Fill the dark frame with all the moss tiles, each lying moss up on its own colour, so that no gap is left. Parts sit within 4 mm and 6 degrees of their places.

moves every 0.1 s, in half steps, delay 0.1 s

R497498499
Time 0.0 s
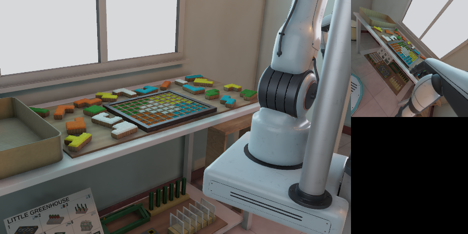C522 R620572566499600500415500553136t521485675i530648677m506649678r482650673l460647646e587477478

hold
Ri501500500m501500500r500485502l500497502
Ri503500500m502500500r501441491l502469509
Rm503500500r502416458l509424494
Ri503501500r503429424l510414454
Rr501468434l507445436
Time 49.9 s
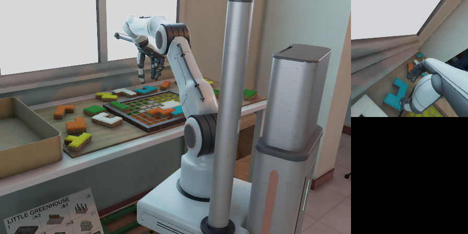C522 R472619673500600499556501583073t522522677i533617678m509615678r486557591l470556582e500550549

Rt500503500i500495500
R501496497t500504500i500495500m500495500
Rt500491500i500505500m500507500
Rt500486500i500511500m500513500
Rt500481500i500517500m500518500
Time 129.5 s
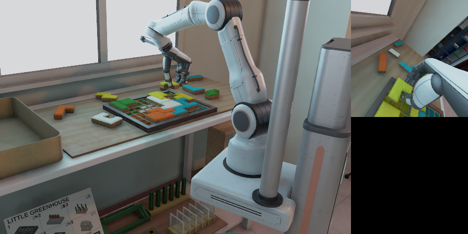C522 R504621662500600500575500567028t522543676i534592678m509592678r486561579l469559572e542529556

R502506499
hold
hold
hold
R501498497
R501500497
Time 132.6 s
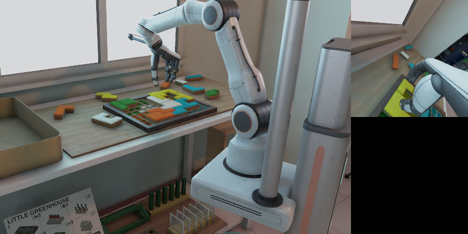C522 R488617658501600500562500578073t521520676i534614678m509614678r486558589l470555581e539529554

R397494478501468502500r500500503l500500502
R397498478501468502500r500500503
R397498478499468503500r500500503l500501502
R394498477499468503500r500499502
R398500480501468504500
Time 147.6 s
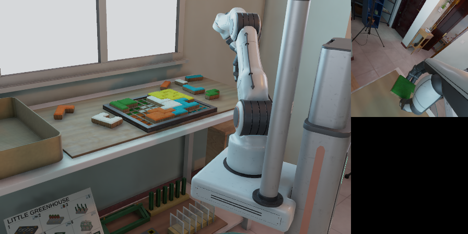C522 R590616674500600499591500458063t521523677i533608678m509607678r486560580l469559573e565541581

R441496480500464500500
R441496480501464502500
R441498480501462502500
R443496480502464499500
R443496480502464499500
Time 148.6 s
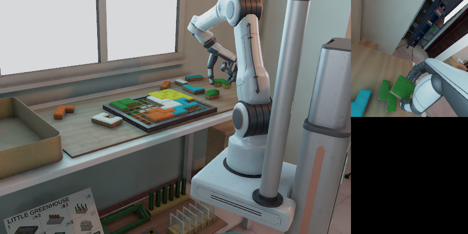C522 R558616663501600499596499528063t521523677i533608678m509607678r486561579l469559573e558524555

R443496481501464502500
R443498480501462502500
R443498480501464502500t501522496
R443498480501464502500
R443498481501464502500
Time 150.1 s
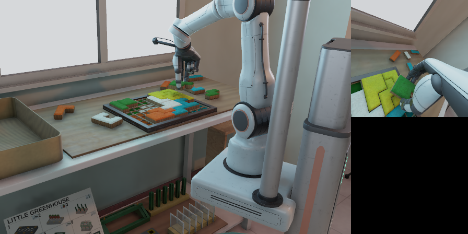C522 R510616648501600500522500598063t521523677i533608678m509608678r486561579l469559573e560518533

R441498482501464502500
R443498481499464503500
R443496481499462503500
R444496483501462502500
R442498484501464502500
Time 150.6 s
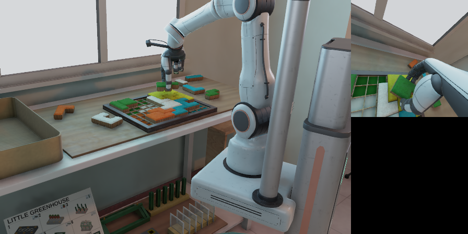C522 R494616643501600500487500599063t521523677i533608678m509608678r486561579l469559573e560518532

R444498483499464503500
R444498483499462503500
R444500483499464503500
R444508483499464503500
R444514483499464503500
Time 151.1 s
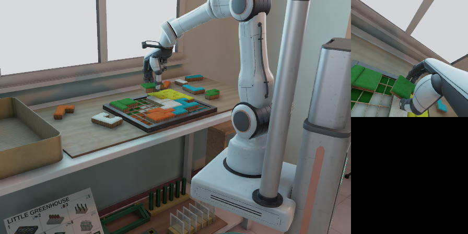C522 R478616638502600500453501588063t521523677i533608678m509608678r486561579l469559573e557518534

R456518487499472503500
R469516491499480503500
R483516494499488503500
R495516498
R502512499499500503500
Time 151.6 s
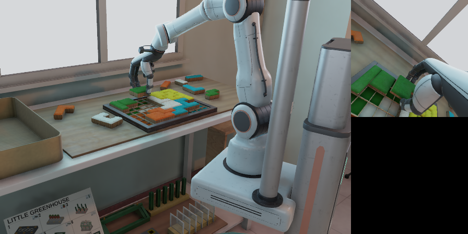C522 R468621635502600500433501574063t521523677i533608678m509608678r486561579l469559573e553520539

R502506499t500521497
hold
hold
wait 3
R503498501
hold
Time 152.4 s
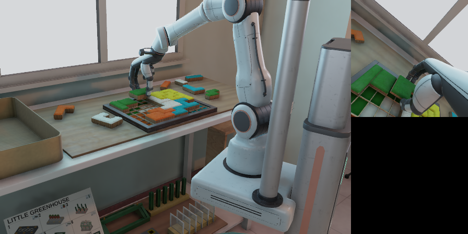C522 R467623635501600500433501574063t520523677i533608678m509608678r486561579l469559573e553520539

hold
hold
R502506499
R502512499
R503514501
R503508501
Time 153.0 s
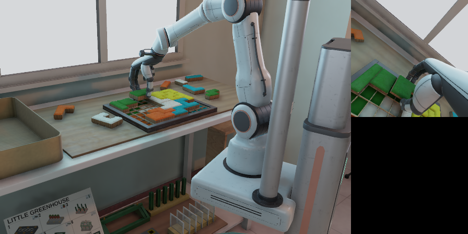C522 R468625635501600500433501574063t520523677i533608678m509608678r486561579l469559573e553520540

R502506499
R501506497
hold
Rt502522497
hold
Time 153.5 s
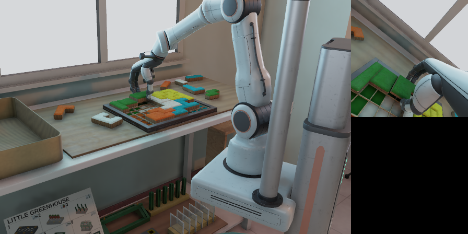C522 R468627636501600500433501574063t520523677i533608678m509608678r486561579l469559573e552521541

R502498499
hold
R503504497
R506510493
R505512496
R502508499
R502506499
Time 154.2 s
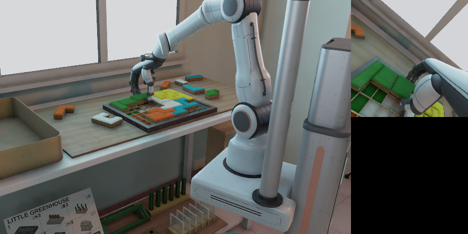C522 R468629635501600500433500574063t520523677i533608678m509608678r486561579l469559573e552521541

R502504499t502516498i500492499m500492499
R500502500t501505500i500497500m500497500
R499502503t500499500i500501500m500501500
Ri500502500m500502500
R500502500t500499500i500503500m500503500
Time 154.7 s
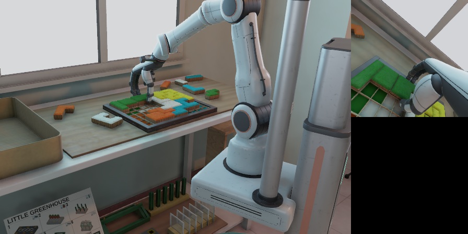C522 R468630635500600500433500574065t521521677i534607678m509608678r486561579l469559573e552521541

Rt500499500i500504500m500503500
Rt500496500i500507500m500506500r500499502l500499502
Ri500508500m500507500l500500504
Rt501498500i500507500m500506500r500497508l500499505
R500492500i500505500m500504500r500498505l502496506
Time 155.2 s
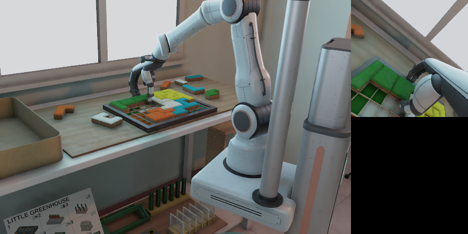C522 R468630636500600500433500574075t521517677i534614678m509614678r486560581l469559574e552521541

R499480498m500503500r500496506l501497507
R494466496500502500500t500501500i500499500m500500501r500497505
R488456492500504500500t500498500i500500501m500501500r500498504
R473454485500506500500t500492500i500505500m500506500r500500503l501500502
R456460474500510500500t500487500i500512500m500512500r500501502
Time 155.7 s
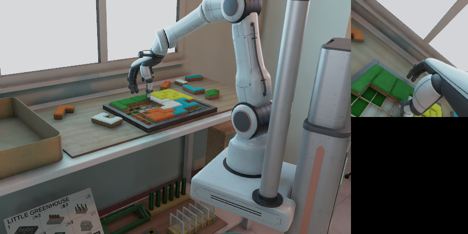C522 R466624635500600500434500575079t521517677i534617678m509618678r486555590l469556583e553520539

R434470463500514500500t500483500i500516500m500515500
R419478457500518500500i500512500m500512500r500501502l500500501
R410486451500518500500
R409492450500520500500m500502500
R409498450500520500500
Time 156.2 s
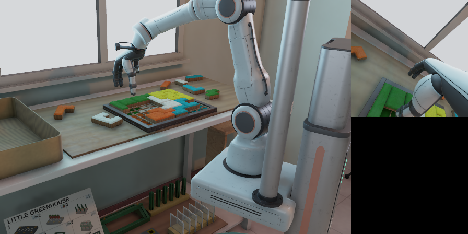C522 R448616625500600500446500584116t521498677i534635678m509635678r486556593l470556585e547521538

R408500450500520500500
R408500450500520500500
R408498450501518502500
R408498450501518502500
R410500451500518500500
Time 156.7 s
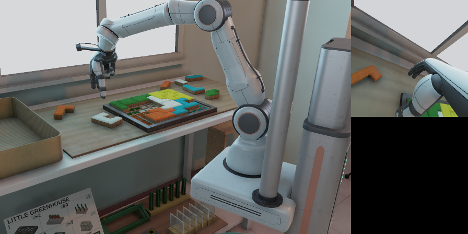C522 R422616611501600500463500593116t521498677i534635678m509635678r486557594l470556585e529528539

R409506450500520500500
R412516451501518502500
R421524458501516502500
R432528464498514501500
R449528473498510501500
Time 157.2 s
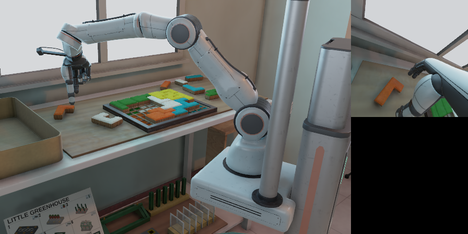C522 R398619598501600500481500598116t521498677i534635678m509635678r486557594l470556585e507544538

R465524482501506502500
R484518491501504502500
R494512496
R500506500
hold
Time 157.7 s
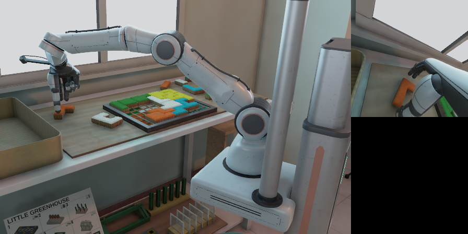C522 R389626593501600500488500599116t521498677i534635678m509635678r486557594l470556585e498554537

hold
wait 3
R503498503
hold
hold
hold
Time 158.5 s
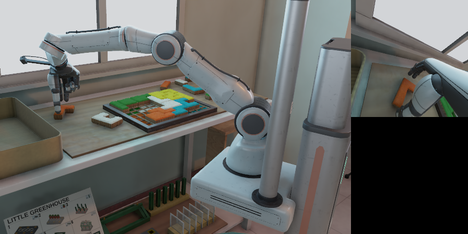C522 R389626593501600500487500599116t521498677i534635678m509635678r486557594l470556585e498554537

R504510500t500502500i500497500m500496500
R504524500t500503500i500496500m500495500
R504528500t500503500i500496500
R503522501t500503500i500496500m500495500
R503514501t500503500i500496500m500495500
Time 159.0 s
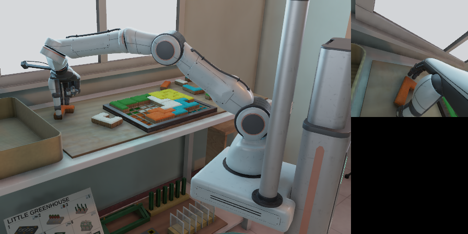C522 R389631593501600500487500599109t521501677i534631678m509630678r486557594l470556585e498555537

R502506499t500503500i500496500m500495500
Rt500503500i500496500m500495500
Rt500499500i500496500m500500499
R503498501t500498500i500496500m500501500
Rt500503500i500499500m500498500
R503490501t500513500i500497500m500494500r499501497l501500497
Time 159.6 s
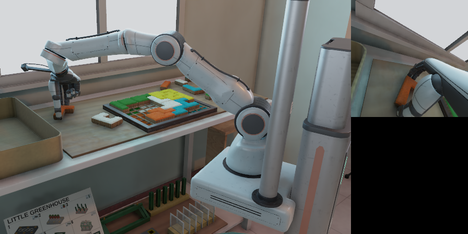C522 R389633593501600500487500599103t521501677i534625678m509626678r486557594l470556585e498555537

R503476501t501521500i499493500m500490499r500500496l501500496
R503448501t501521500i499491500m500490499r500500496
R504428500t501521500i499488500m500488499r500500496l501501496
R504438499r500500496
R502462499r500501496l501501497
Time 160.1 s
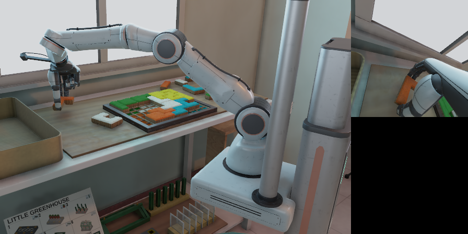C522 R389621593500600500487500599098t522505677i533625678m509625678r486557588l470556580e499553537

Rt500521500r500501496l500501497
R503496501
R503498501r499501496l500501497
hold
R504496500r499501497l500501497
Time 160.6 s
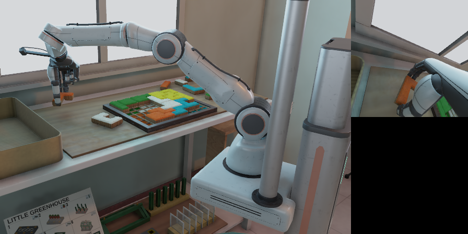C522 R389618593501600500487500599098t522505677i533625678m509624678r486558583l470558575e499554537

R516490498500498500500
R530482495500494500500r500502498l500501498
R552482490501490502500
R568490488500486500500
R585496486498484501500r499502499
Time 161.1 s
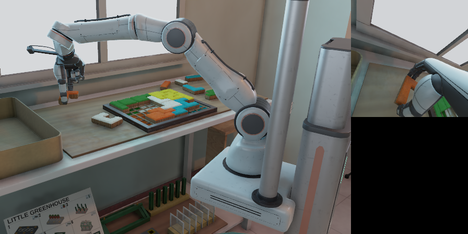C522 R397616592500600500481500598098t522505677i533625678m509624678r486560580l469559572e506544536

R594498483498482501500
R600498482500482500500
R599498483499482498500
R599500483499482498500
R599498483499482498500
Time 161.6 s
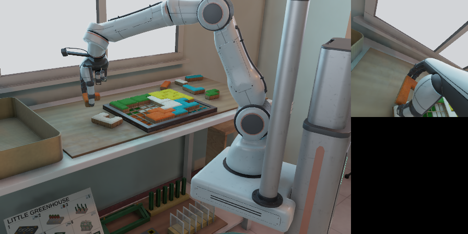C522 R422616587499600500464500593098t521505677i533625678m509624678r485561579l469559572e532525531

R600498482499482498500
R598498481499480498500
R598498481499480496500
R599498483499482496500
R597498484499482498500
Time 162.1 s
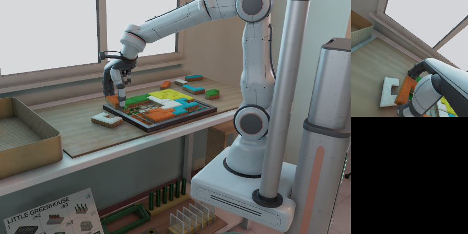C522 R449616582500600501447499585098t521505677i533625678m509624678r485561579l469559572e559517523

R594500483499482498500
R586506484497484499500
R574516486497486499500
R553518492499490498500
R535518495499494498500
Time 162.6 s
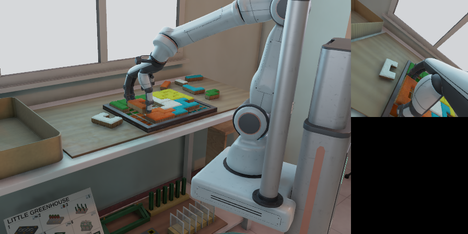C522 R472618578499600500435499576098t521505677i533625678m509624678r485561579l469559572e582518513

R516516498
R506514500499498498500
R502512499
R500508500499500498500
hold
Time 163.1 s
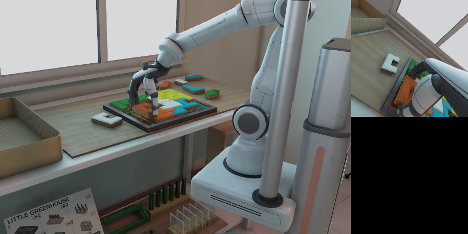C522 R475622578500600500433500574098t521505677i533625678m509624678r485561579l469559572e585518511

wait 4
R500500500
hold
R500500500
hold
hold
R500510500
R502520499
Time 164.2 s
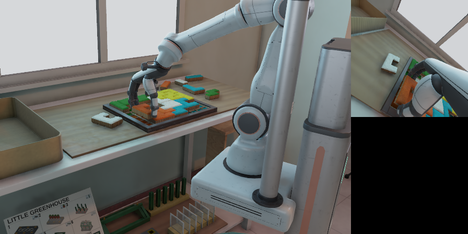C522 R475623578501600500433501574098t521505677i533625678m509624678r485561579l469559572e584518511

R504524500
R507524502
R505520502
R503512501
R501506502
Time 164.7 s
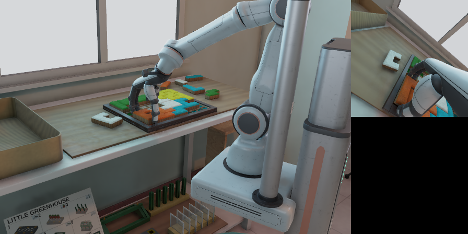C522 R475629578501600500433501574098t521505677i533625678m509624678r485561579l469559572e582518513

R502504499t501516500i500492500m500491499
R503502497t500505500i500497500m500497500
R503502497t500499500i500501500m500501500
R503500497t500499500i500502500
Rt500499500i500502500m500502500
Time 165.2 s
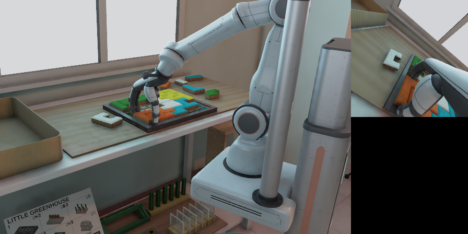C522 R476630577501600500433500574100t521503677i534625678m509625678r485561579l469559572e582518513

Rt500498500i500502500m500502500
Rt500496500i500506500m500506500r500499502l500499502
Rt500497500m500506500
Rt500499500r500497509l501497507
R501492502t500501500m500501500r500498506l501499504
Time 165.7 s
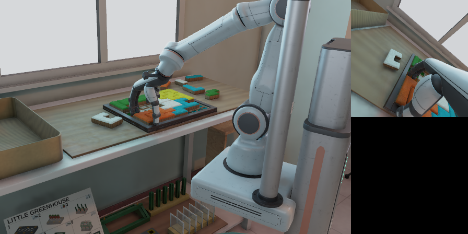C522 R476630577501600500433501574111t521499677i534632678m509632678r485560581l468559574e582518513

R501480502r501496506l501498507
R501466504500496500500r501498505l501499506
R506456509500490500500t500502500i500499500m500499500r500500507l501499506
R511460517500484500500t500507500i500493500m500494500
R513468523500478500500t500512500i500488500m500488500
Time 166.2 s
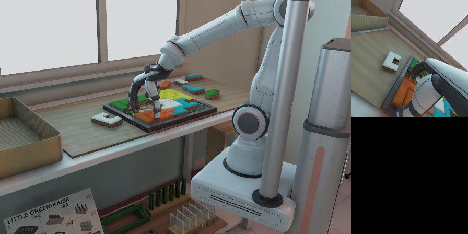C522 R476624578501600500430500572111t521500677i534633678m509633678r486556591l470556584e585519510

R513474527500474500500t500512500i500488500m500488500
R514478529500472500500t500502500i500499500m500499500
R516484530500472500500t500508500i500496500m500497499r500500497l501500498
R516488530500472500500t500503500m500497500r500500499l501500500
R519494531500470500500t500505500i500496500m500496500l500500499
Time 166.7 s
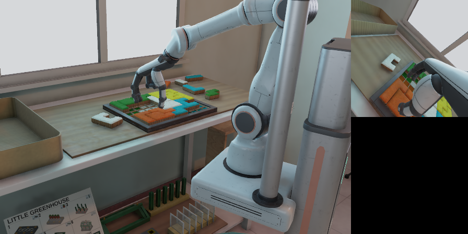C522 R480617585500600500415500553089t521512677i534622678m509623678r486557594l470556584e583519507

R519498533500466500500t500499500m500498500r500500501l500500501
R518500536500464500500t500499500m500499500r500500501
R519500538500464500500
R518500536500464500500
R520500535500464500500
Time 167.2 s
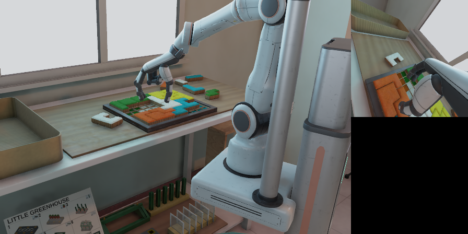C522 R484616594500600500403500524082t521515677i534618678m509618678r486557594l470556585e574517512

R521500537500464500500
R521500537499464498500
R519500538499464498500
R519502538499464498500
R520502535499466498500
